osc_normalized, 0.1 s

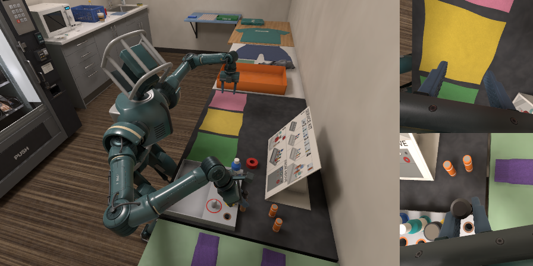R 541 -306 186, 54 14 -83, 24 -97 -1, 19. L 378 420 209, 0 -1 -100, 100 1 0, 60. Base. Camera 505 -765 863, -20 74 -64, 97 24 -2

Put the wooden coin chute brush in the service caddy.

[-0.055, 0.006, -0.054, 0.000, 0.000, 0.010, 0.72, 0.000, 0.000, 0.000, 0.000, 0.000, 0.000, -0.09, 0.000, 0.000, 0.000]
